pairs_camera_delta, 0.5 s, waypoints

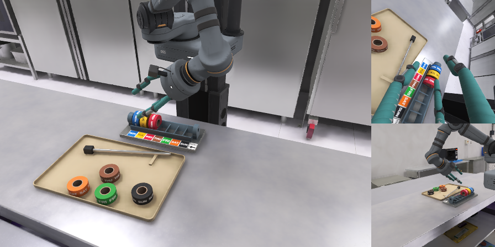R -130 -62 869, -69 34 64, -54 -83 -15, 77. Base. Camera 592, -3 -82 -57

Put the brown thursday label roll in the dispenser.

position x=-60 y=+55 z=-59 rotation rx=-19.4 ry=+24.6 rz=-13.7 | base forward=+0 left=+0 turn_left=+0.0
